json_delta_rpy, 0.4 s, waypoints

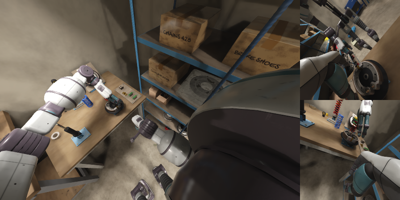R 395 -132 766, 1 0 -100, 99 -10 1, 19, tips 21 30 153, 23 85 155, 9 54 93. L 669 -89 870, 7 -37 -93, 98 19 -1, 119, tips 21 14 152, 29 -128 154, 6 -130 155. Base. Camera 124 -43 1507, 46 -34 -82, -59 -81 0

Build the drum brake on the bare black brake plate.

{"right": {"position": {"x": 0.0, "y": 0.0, "z": -0.1}, "thumb": {"thumb_x": -0.1, "thumb_y": 0.1, "thumb_z": 0.0}, "index": {"index_x": 0.5, "index_y": -0.2, "index_z": 0.0}, "middle": {"middle_x": 0.0, "middle_y": 0.0, "middle_z": 0.1}}, "left": {"position": {"x": 0.0, "y": -0.1, "z": -0.3}, "grip": 0.81, "thumb": {"thumb_x": 0.0, "thumb_y": 0.1, "thumb_z": 0.6}, "index": {"index_x": -6.2, "index_y": -1.8, "index_z": -0.9}, "middle": {"middle_x": 1.0, "middle_y": 66.4, "middle_z": -30.0}}}
